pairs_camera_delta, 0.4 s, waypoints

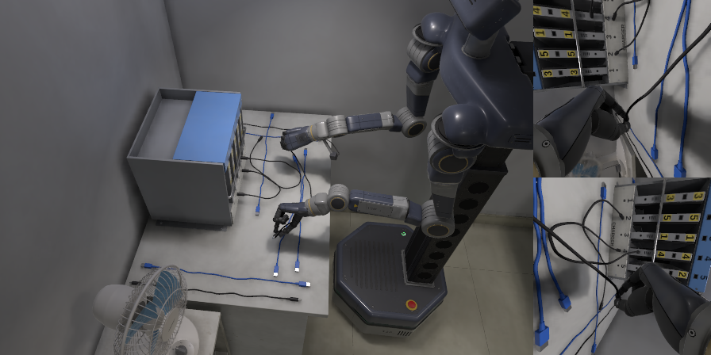R 74 -131 1573, -38 -6 92, -85 40 -33, 0, tips 14 37 125, 16 58 126, 7 45 63, -10 43 57, -22 42 51. L 41 178 1354, -50 85 19, 74 53 -42, 1, tips 15 -35 124, 16 -57 126, 7 -44 66, -10 -42 59, -22 -40 53. Base. Camera 1234, -2 -64 -77

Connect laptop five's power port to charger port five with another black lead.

R: position x=-41 y=+4 z=-6 rotation rx=-0.6 ry=-11.0 rz=-13.1 thumb thumb_x=+2 thumb_y=+14 thumb_z=-4 index index_x=+2 index_y=-13 index_z=-4 middle middle_x=+0 middle_y=-1 middle_z=+0 ring ring_x=+0 ring_y=+0 ring_z=+0 little little_x=+0 little_y=+0 little_z=+0 | L: position x=-36 y=-31 z=+25 rotation rx=+1.5 ry=+9.3 rz=+10.2 grip=-1 thumb thumb_x=+1 thumb_y=-7 thumb_z=-2 index index_x=+1 index_y=+7 index_z=-2 middle middle_x=+0 middle_y=+0 middle_z=+0 ring ring_x=+0 ring_y=+0 ring_z=+1 little little_x=+0 little_y=+0 little_z=+0
